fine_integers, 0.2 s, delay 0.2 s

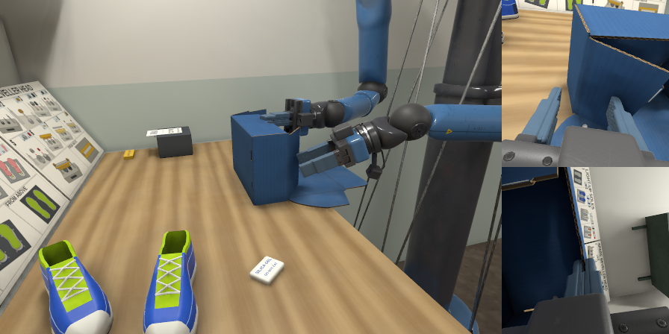R 470 -39 166, 97 26 5, -5 0 100, 3. L 435 116 98, 87 -30 -39, -33 -95 0, 60. Base. Camera 698 667 322, -23 -91 -35, -96 26 -3
47044,-3853,16579,10289,13587,14139,261,43476,11560,9790,24400,-4075,16183,5962,0,0,0

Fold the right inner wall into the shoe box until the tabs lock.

47130,-3800,16560,10282,13549,14086,7,46722,9483,9621,25441,-1912,16913,6007,14,10,-4
